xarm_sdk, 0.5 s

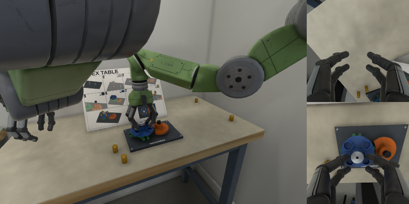R 426 -22 888, 0 0 -100, -24 -97 0, 39, tips 19 -27 146, 18 27 146, -18 27 146, -18 -27 146. L 542 322 922, 0 0 -100, 74 -67 0, 43, tips 18 30 146, 18 -30 146, -18 -30 146, -18 30 146. Base. Camera -24 217 1183, 78 -51 -37, -56 -83 -3
right.set_servo_cartesian([426.3, -21.8, 887.8, -180.0, -0.2, -13.7])
right.set_gripper_position(261)
right.move_thumb(18.7, -27.4, 146.4)
right.move_index(18.4, 27.3, 146.2)
right.move_middle(-18.4, 26.7, 146.3)
right.move_ring(-18.4, -26.6, 146.4)
left.set_servo_cartesian([542.0, 321.9, 922.5, 179.9, 0.1, 47.8])
left.set_gripper_position(291)
left.move_thumb(18.4, 29.6, 146.3)
left.move_index(18.4, -29.5, 146.4)
left.move_middle(-18.4, -29.5, 146.4)
left.move_ring(-18.4, 29.6, 146.4)
base.move(0.0, 0.0, 0.0)

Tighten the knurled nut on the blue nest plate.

right.set_servo_cartesian([428.7, -36.2, 888.2, -179.9, 0.0, 36.7])
right.move_thumb(18.7, -27.6, 146.3)
right.move_index(18.4, 27.4, 146.1)
right.move_middle(-18.4, 26.4, 146.3)
right.move_ring(-18.4, -26.2, 146.5)
left.set_servo_cartesian([542.2, 321.9, 922.4, 180.0, 0.1, 47.8])
left.set_gripper_position(296)
left.move_index(18.4, -29.8, 147.0)
left.move_middle(-18.4, -29.8, 147.0)
left.move_ring(-18.4, 29.9, 147.0)
base.move(0.1, -0.1, 0.0)
